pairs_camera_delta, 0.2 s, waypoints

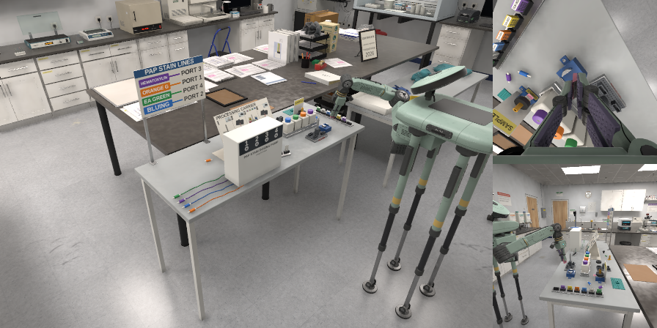R 574 -334 2289, -13 69 72, 1 72 -69, 5. Base. Camera 2023, -1 -83 -55

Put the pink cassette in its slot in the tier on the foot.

position x=-50 y=+39 z=-58 rotation rx=-2.3 ry=-12.2 rz=-12.9 grip=-5
